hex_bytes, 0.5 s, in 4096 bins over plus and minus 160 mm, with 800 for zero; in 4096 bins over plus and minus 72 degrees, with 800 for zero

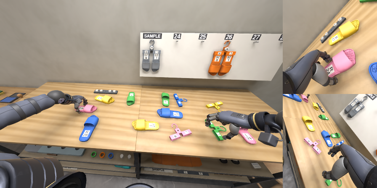R 352 412 230, -2 100 1, -51 -2 86, 60, tips 15 9 124, 24 84 125, 6 84 125, -10 40 66, -21 39 59. L -435 522 466, -10 99 0, -10 -1 -100, 63, tips 15 -8 125, 24 -86 126, 6 -86 125, -10 -41 66, -21 -39 60. Base. Head 19 40. Camera 542, 0 64 77, 100 0 0

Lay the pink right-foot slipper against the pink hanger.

8008008008008008005F080080080080080080080080080080080080080080080080E7F78418058018026397FF7DB8007FB8307FF80182E802800800800800800800800800800800800
